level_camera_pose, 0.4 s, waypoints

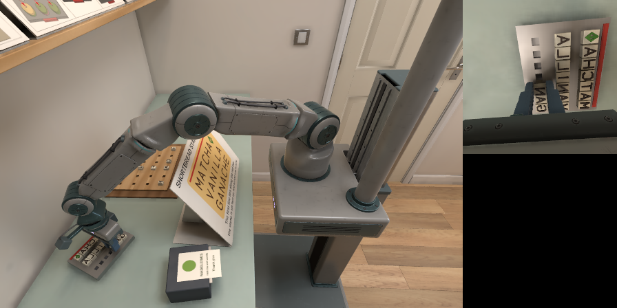R -384 673 388, -1 100 1, -91 -1 42, 19. Base. Camera 710, -2 64 77, 100 3 0
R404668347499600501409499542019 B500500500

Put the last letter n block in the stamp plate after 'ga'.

R404669347500600501409499542009
